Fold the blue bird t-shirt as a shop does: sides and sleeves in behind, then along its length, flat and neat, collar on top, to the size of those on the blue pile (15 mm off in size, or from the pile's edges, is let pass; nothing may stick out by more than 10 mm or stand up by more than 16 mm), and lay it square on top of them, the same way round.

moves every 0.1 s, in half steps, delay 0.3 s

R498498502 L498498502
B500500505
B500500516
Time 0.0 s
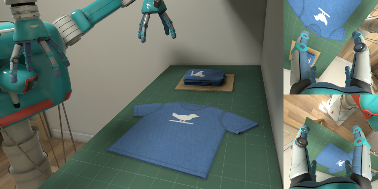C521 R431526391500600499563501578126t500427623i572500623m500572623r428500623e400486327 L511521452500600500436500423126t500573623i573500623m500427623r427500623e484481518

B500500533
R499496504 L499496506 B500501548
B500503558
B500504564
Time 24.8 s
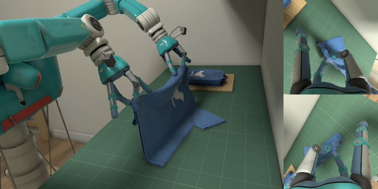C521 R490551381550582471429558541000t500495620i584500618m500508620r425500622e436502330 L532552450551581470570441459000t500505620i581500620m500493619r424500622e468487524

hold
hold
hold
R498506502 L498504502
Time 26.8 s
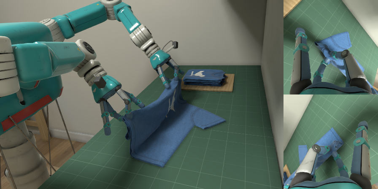C521 R482564385553578468433562540000t500495620i584500618m500508620r425500622e437510333 L524565454553579469568439460000t500505620i582500619m500493619r424500622e467492529

R481512510 L481510510
R483512511 L483512511
R486512509 L486512509
R486512507 L484512507
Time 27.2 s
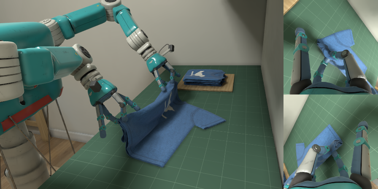C521 R479567387553579468432562540000t500495620i584500618m500508620r425500622e438512334 L521568456553579469568439460000t500505620i582500619m500493619r424500622e466494532

R486512509 L486512507e497502505
R484512509e502504509 L486512509e497502505
R486510507 L486510507
R491504504 L490504506
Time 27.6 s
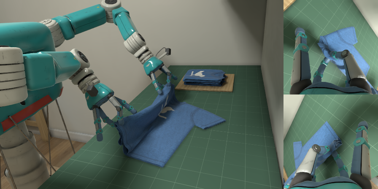C521 R476570389553578468433562540000t500495620i584500618m500508620r425500622e438514336 L518572458553579469568439460000t500505620i582500619m500493619r424500622e465496534

hold
hold
hold
hold
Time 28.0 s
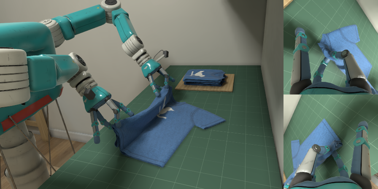C521 R473573391553578468432562540000t500495620i584500618m500508620r425500622e439515337 L516574459553579469568439460000t500505620i582500619m500493619r424500622e464496535

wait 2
R495504503 L496504501500502498500
R492512506502500500500 L491512504
R490514506 L490516506
R490512506 L490514506
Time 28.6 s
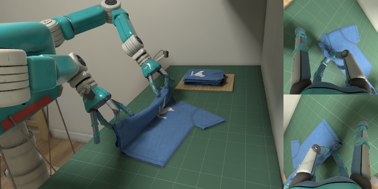C521 R474573390553578468433562540000t500495620i584500618m500508620r425500622e439515337 L516574459553579469568439460000t500505620i583500619m500493619r424500622e464496535

R488514506 L490514506
R488514506 L490514506
R486510509 L486510507
R483506511502500502500 L483506511502500500500
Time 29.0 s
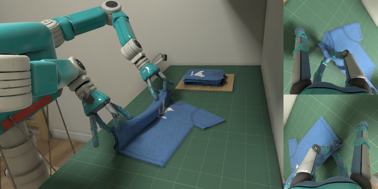C521 R472576392553579469432561541000t500495620i584500618m500508620r425500622e439517338 L514578460553579468568438460000t500505620i583500619m500493619r424500622e464499536

R481504512 L481504512502500502500
R479504512502500502500 L479506512502500502500
R479506512502500502500 L481506512502500502500
R481506510502500502500 L481504510502500502500
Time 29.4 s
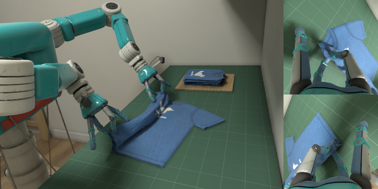C521 R469579394552580469432560541000t500495620i584500618m500508620r425500622e439520340 L511581462553579469568439459000t500505620i583500619m500493619r424500622e463500538

R481504510502500502500 L481504510502500502500
R481504512502500502500 L481506510502500502500e494498507
R481506512502500502500 L479506512502500502500e495496505
R481506512502500502500 L481506512502500502500
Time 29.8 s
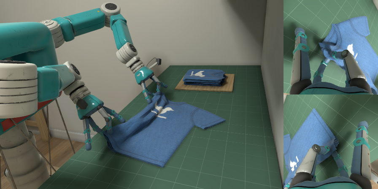C521 R465581396551581470431559542000t500495620i584500618m500508620r425500622e439521341 L507582464551581470569441459000t500505620i583500619m500493619r424500622e462501540

R481504510502500502500e502500511 L483504511502500502500
R484506509501500504500e503492513 L484506509501500504500
R486506509503500505500e503490507 L484506509503500505500
R484504509e502492509 L484506509
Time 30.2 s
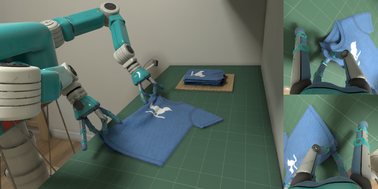C521 R461583398549582471430557542000t500495620i584500618m500508620r425500622e439523343 L503584467549582471570443458000t500505620i583500619m500493619r424500622e460500541

R484504509503500503500e502496511 L484504509502500502500
R485506511503500505500e501504506 L483504511503500505500
R486506509 L486504509503500505500
R484504507501500504500 L486506507501500504500
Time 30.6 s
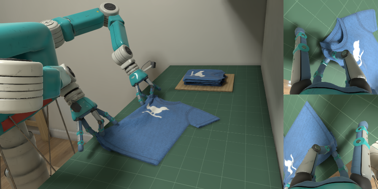C521 R457584400547584472428554543000t500495620i584500618m500508620r425500622e440522345 L499586469547584472572445457000t500505620i583500619m500493619r424500622e460501542

R484504507 L486506509502500502500
R488504509502500502500 L488504508502500502500
R488504508 L488504508502500502500
R490504506502500500500 L488504506
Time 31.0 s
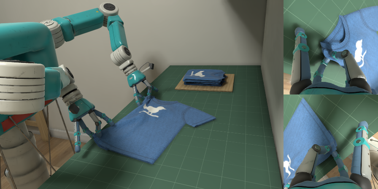C521 R454586402544586474426551544000t500495620i584500618m500508620r425500622e440523347 L496588471544586473573448456000t500505620i583500619m500493619r424500622e459501543

R493502505
R496498501 L498498502
hold
hold
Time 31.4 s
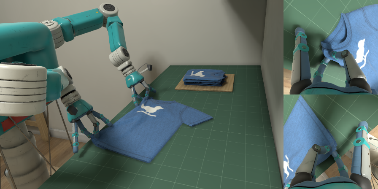C521 R452588404543587474426550545000t500495620i584500618m500508620r425500622e440524348 L494589472543586474574450455000t500505620i583500619m500493619r424500622e458501544

hold
Rt500524479 Li503500498m500533467
Rt500518486i503500498m500472477r495500498 Lt500482486i504500498m500527478r495500497
Rt500502497i507500495m500491494r488500494 Lt500499498i509500493m500508495r486500492
R498496502t500489503m500508502r482500489 L498496502t500511503i507500494m500492503r485500491
R498494502t500488503i510500492m500510503r485500490 L496494501t500513504i511500491m500489504
R496492501t500482504i507500494m500518504r489500491 L496492501t500518504m500482505r490500492
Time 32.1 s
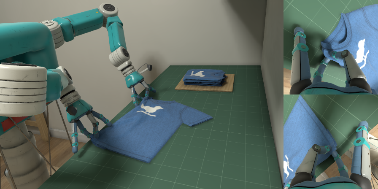C521 R452588404543587475426550545000t500495620i585500617m500508620r422500621e440524348 L494589472543586474574449455000t500505620i584500618m500493619r423500621e458501544

R496492501t500492502i503500497m500509503 L496490501t500508502m500491503
R497488503t500489501i502500498m500512501 L496488501t500510500m500488501
R495484503t500490500m500511500r498500498 L495484503t500510499m500488499r497500498
R495480503r498500498 L495480503m500490499
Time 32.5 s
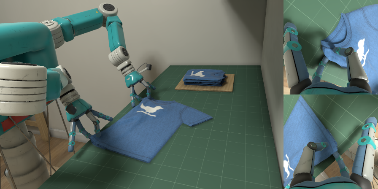C521 R452587404543587475426550545026t500480623i594500610m500519623r406500610e440524348 L494589472543586474574449455026t500521624i595500610m500481623r408500612e457501544

R495476503i501500499e505472505 L493476503
R493474503r498500498e505466507 L493474503m500497500
R493474503r498500498e503470505 L493474503
R493472505r498500498e503470505 L493472503
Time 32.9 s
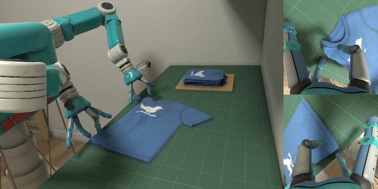C521 R451583404543587475426550545047t500469624i595500609m500529623r407500611e440523348 L493585473543586474574449455047t500531623i596500609m500470623r403500608e456499546

R493472505r498500498e503468505 L493472505
R493472505r498500498e502464509 L493472505
R493472505r498500498e501468504 L493472505
R493474503e500478502 L493474503
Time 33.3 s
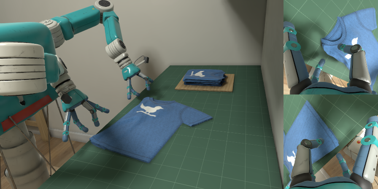C521 R450578405543587475426550545050t500468624i596500609m500531623r408500612e441516350 L492580474543586474574449455050t500532623i596500608m500469623r404500608e453496547

R495476503e500484500 L493476503
R495480503e500490500 L496480501
R495484503e500492498 L496482501
R498490502e500496498
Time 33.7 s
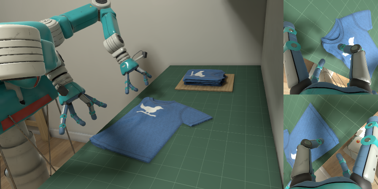C521 R448573406543586475426550545050t500468624i596500609m500531623r410500614e441509351 L490574474543586474574449455050t500532623i596500608m500469623r404500608e450493549

Re500500498
hold
hold
hold
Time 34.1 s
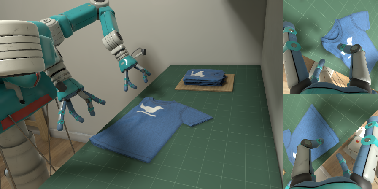C521 R448570406543587474426550545050t500468624i596500609m500531623r410500614e441507352 L490572475544586474574449455050t500532623i596500608m500469623r404500608e449492550

hold
R512498492501500504500t500504499m500495499r494500495 L514496493501500504500m500501500
R526496483505500507500t500514495i497500503m500481493r496500496 L528494484505500507500t500491498i498500502m500514496r501500501
R536496475506502508500t500506498i500500501m500493498r495500495 L538494478505500507500t500497500i501500500m500503500r501500500
R539498474505500507500t500514495i496500503m500480492r498500499 L542496477505500507500t500491498i499500501m500512496
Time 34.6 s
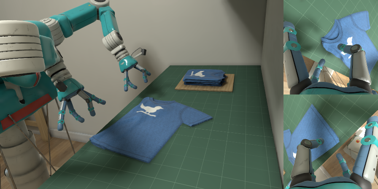C521 R448570406543587475426550544050t500468624i596500609m500531623r410500614e441507351 L490572475543587474574450455050t500532623i596500608m500469623r404500608e449491550

R541498474504500509500t500495502i501500499m500508503r497500497 L545498475506500510500t500481492i497500503m500526487r503500502
R541500472506500510500t500494503i503500498 L545498473508502512500t500497499i499500500m500504499r498500498
R544502471508502512500i503500497r497500497 L545500471508502512500t500506503i502500498m500490504e540494450
R545502471508502512500i503500497 L547500474508500512500r494500494e538496449
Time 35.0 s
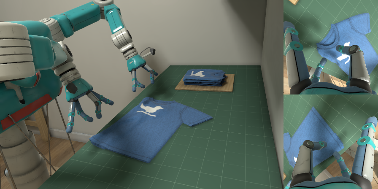C521 R456570401537590478423543547022t500481620i593500611m500516619r407500612e440507344 L499572470538590478577456454034t500525622i595500609m500478621r407500611e455491544

R543504473508500512500 L545502475508500512500t500507503e536502449
R541508474508500512500 L543506475508500512500r497500497
R539510474508500512500 L542508477508500512500r497500497
R536512477508500512500 L538510478508500512500
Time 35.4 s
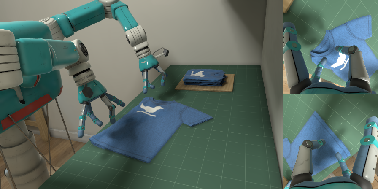C521 R465571396529594482420534549041t500473623i595500610m500527623r405500609e438508335 L508573464530594482580465451034t500525623i595500609m500478622r407500612e464490533

R532514478508502512500 L534512479508500512500
R527514480508502512500 L531512480508500512500
R524516483508500512500 L526514483508500512500
R522518486508500512500 L523516487508502512500
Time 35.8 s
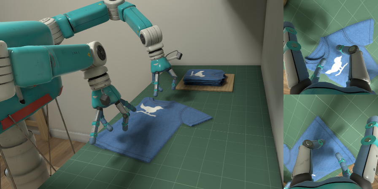C521 R473574391520597488417523551042t500472623i596500608m500528623r404500609e437511331 L517575459520597488583476449041t500527623i596500609m500473623r407500612e471493522

R517518489508500512500 L519516490508502510500
R515518489506500510500 L516516491506500510500
R512518491506502510500 L512516491506500510500
R508518494504502509500 L510516494506500510500
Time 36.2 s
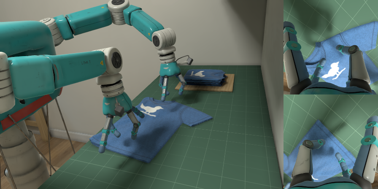C521 R480578387509599494416511553042t500472623i596500608m500528623r404500609e436515329 L524580455509599494584489447041t500527623i596500609m500473623r407500612e476498512

R505514495505500507500 L507516495505500507500
R503512497503500505500 L503512497503500505500
R500506498502500502500 L500504498
R500500500
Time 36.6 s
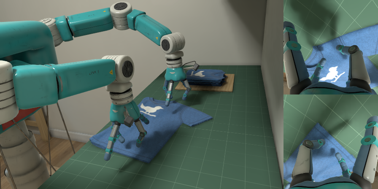C521 R482583385502600499416502554042t500472623i596500608m500528623r404500609e436519330 L526584453502600499585498447041t500527623i596500609m500473623r407500612e479503504

R500496502500500500500 L498498500500500500500
L498498500
R498498500
R500504500 L498504500
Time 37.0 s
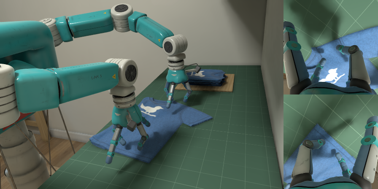C521 R483584385500600500416500554042t500472623i596500608m500528623r404500609e436520330 L527586453500600500585500447041t500527623i596500609m500473623r407500612e480505502

R500512500 L498512500502500500500
R500514500 L498516498
R500514500 L498514498
L498506500
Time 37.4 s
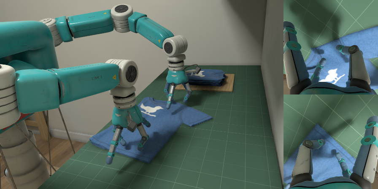C521 R483585385500600500416500554042t500472623i596500608m500528623r404500609e436521331 L527587453500600500585500447041t500527623i596500609m500473623r407500612e480505501

hold
hold
R500498500 L498500500
R500502500 L498502500
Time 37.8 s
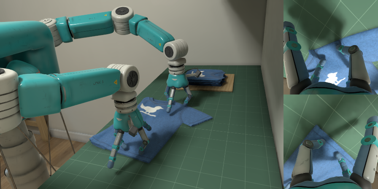C521 R483588385500600500416500554042t500472623i596500608m500528623r404500609e436522331 L527590452499600500585501447041t500527623i596500609m500473623r407500612e480507500

R498504502 L498504500
R498504500 L498504502
R498504500 L498502502
R498504500 L500502502
R498504500 L500504500
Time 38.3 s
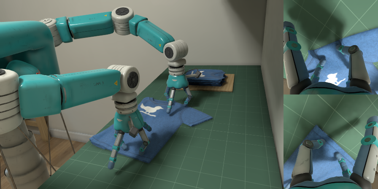C521 R483589385500600500416500554042t500472623i596500608m500528623r404500609e436523332 L527590452499600500585501447041t500527623i596500609m500473623r407500612e480508500

L498504500
R498504500m500500501 L498504502t500501500
hold
hold
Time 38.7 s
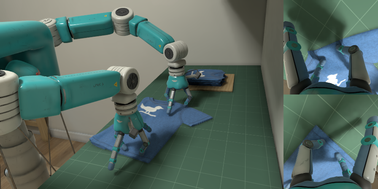C521 R483590384500600500416500554042t500472623i596500608m500528623r404500609e436523332 L527591452500600500585500447041t500527623i596500609m500472623r407500612e480508499

hold
Rt500505499m500494499 Lt500496499m500506498r497500497
Rt500513495i497500503m500482493r503500502 Lt500485494i496500503m500522490r499500499
Rt500521491i495500504m500472486r505500504 Lt500475487i495500504m500535479r501500501
Rm500477488r505500504 L498504502t500475486i495500504m500533478r504500503
R498500502t500506498i495500504m500492497r505500504 Lt500488495i495500504m500516492r505500503
Rt500498503i495500504m500504505r505500504 L498498500t500498502i495500504m500501503r505500504
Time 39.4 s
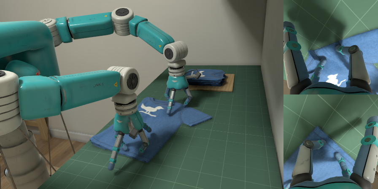C521 R483590384500600500416500554032t500477622i596500609m500522622r405500609e436523332 L527592452500600500585500447031t500523621i596500609m500478621r408500612e480508499

R500502500t500496504i495500504m500507506r506500504 L500500500t500501503i495500504m500497505r506500504
R500504500i494500504m500507505r506500504 L500504500t500500502i494500504m500496505r506500504
R498506502t500498503i495500503m500503503r506500504 Lt500500503i494500504m500496506r504500503
Ri497500502m500502503 L498506502t500501503i494500503m500496505
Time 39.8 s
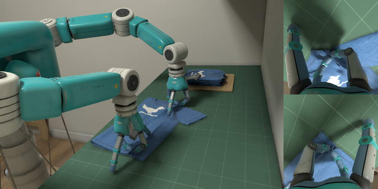C521 R483591385500600500416500554002t500490617i591500613m500505614r410500613e436524332 L526592452499600500585501447000t500509616i590500613m500497612r412500615e480509499

Rt500498504i499500500m500503504r501500501 Lt500501503m500497505r501500500
R498506500t500497504i503500498r497500498 L497506503t500501503i499500500m500497504r496500497
R498506500t500495503m500505503 Lt500503503i503500499m500496504r496500497
R498506502t500491503i507500495m500509503r493500495 L498506502t500508503i507500496m500490504r493500495
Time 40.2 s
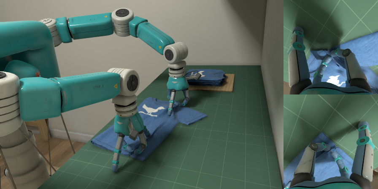C521 R483591384500600500416500554006t500490619i584500617m500509619r416500617e436524332 L527592452500600500585500447000t500508619i583500618m500495617r415500618e480509499

Rt500487503i509500493m500513503r491500493 Lt500514503i512500492m500484504r489500491
R498504500t500486504i509500493m500514504r492500494 Lt500516503m500482504r490500492
Rt500486504m500515504r494500495 L498506502t500516503i509500493m500482504
R500504498t500488504m500514504 L498506502t500514504m500483504
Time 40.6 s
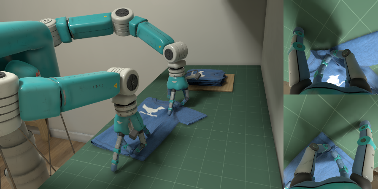C521 R483590385500600500416500554006t500490620i587500615m500509620r413500615e436524332 L527592452500600500585500447001t500508620i585500617m500494619r414500617e480509499

Rt500489503m500513503 L500504502t500513504m500484504
Rt500490503m500512503r499500499 Lt500513504m500485504r497500497
R498506500t500499501m500500501 L500506502t500502501m500500501
Rt500509497i497500503m500487495r502500502 Lt500489496i498500501m500518493r500500499
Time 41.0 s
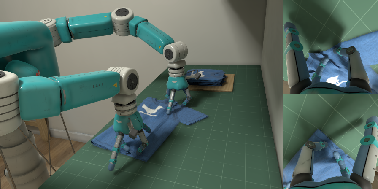C521 R483590385500600500416500554025t500480622i596500609m500519621r405500609e436524332 L527592452500600500585500447022t500518620i595500610m500483620r407500611e480509499

R500504498t500519491i495500504m500474486r503500503 L500506502t500477488i496500503m500533480r502500501
Rt500524486m500468478r505500504 Lt500472482i495500504m500538470r503500503
R498500502t500520487i495500504m500473480r505500504 Lt500480486i495500504m500526478r504500503
R496498501t500511494i495500504m500485490r505500504 Lt500488493i495500504m500517489r503500502
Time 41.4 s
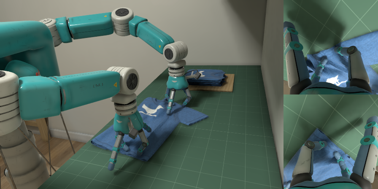C521 R483590385500600500416500554026t500480622i596500609m500519621r404500609e436524332 L527592452500600500585500447025t500519621i595500609m500481621r407500612e480509499

R498502500t500506498i494500504m500491496r505500504 L498500500t500493497i495500504m500511495r504500502
R500504500t500503500i494500504m500496500r506500504 L498502500t500496499i494500504m500506498r504500503
R498506500t500502501i494500504m500498502r506500504 L498504502t500497500i494500504m500503500r506500503
Rt500502502i494500503m500500503r506500504 Lt500498501i494500504m500501502r506500503
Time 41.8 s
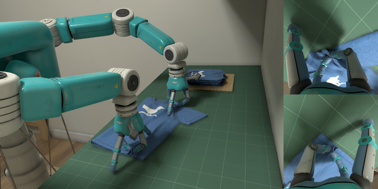C521 R483591385500600500416500554000t500492617i590500614m500504615r409500613e436524332 L527593452499600500585501447000t500508617i590500614m500495615r412500616e480509499

Rt500500502i495500503m500501503r506500503 L498506502t500499502i494500503m500499503r503500502
R498506500t500500502i498500501r505500503 Lt500500502i497500502m500498503r504500502
R498506500t500498502i501500499m500501502r502500501 Lt500501502i500500499m500498502r502500501
R498506500t500495503i508500495m500505503r494500496 Lt500505503i508500495m500494503r496500497
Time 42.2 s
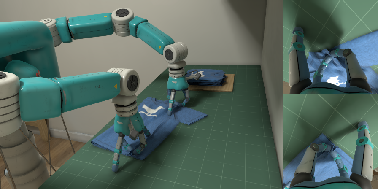C521 R483591385500600500416500554000t500492619i583500618m500506618r415500617e436524332 L527592452500600500585500447000t500509619i584500618m500495617r417500618e480509499

R498506500t500491503i511500493m500509503r489500492 L498506502t500509504i513500491m500490504r489500493
R498504500t500490503i513500491m500511503r487500491 Lt500510504i513500491m500489504r488500491
Rt500489504i510500492m500512504r490500492 L498506502t500511504i510500492m500489504r490500492
Rt500489504m500511504 Lt500512504m500489504r494500495
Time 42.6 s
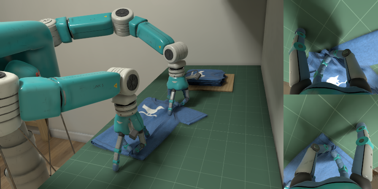C521 R483590385500600500416500554001t500493620i582500619m500507620r417500618e436524332 L527592452500600500585500447001t500507619i582500619m500493619r417500618e480509499

Rt500490504m500511504 L498506502t500512504m500489504
Rt500490504m500510504r497500497 Lt500511504m500489504
Rt500500501m500499500r497500498 L500506502t500500501m500501500
R500506498t500512494i497500503m500482491r499500499 Lt500488495i497500503m500517491r504500503
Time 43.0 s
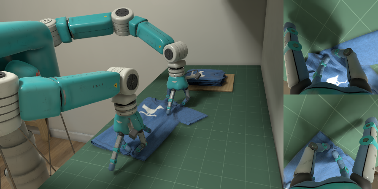C521 R483590385500600500416500554013t500487621i595500610m500513621r405500610e436524332 L527592452500600500585500447012t500513621i595500609m500487621r405500610e480509499

R500504498t500522486i495500504m500469478r502500502 Lt500477486i495500504m500531478r505500504
Rt500524483i495500504m500467473r505500504 L498504502t500475481i495500504m500534470r505500504
R498498502t500520485i495500504m500473475r505500504 Lt500480484i495500504m500528474r505500504
R498500502t500520485i495500504m500472475r505500504 L498500502i495500504m500528475r505500504
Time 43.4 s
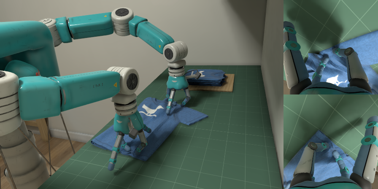C521 R483590384500600500416500554012t500487621i596500609m500513621r405500610e436524332 L527592452500600500585500447013t500513621i596500608m500487621r404500609e480509499

R498502502i495500504r505500504 L498502502i495500504r505500504
Ri494500504m500472476r506500504 L498504502i494500504r506500504
R498504502t500518487i494500504m500475479r504500503 Lt500481486i494500504m500525479r506500504
Rt500516490i494500504m500478484 Lt500484490i494500504m500521484r506500504
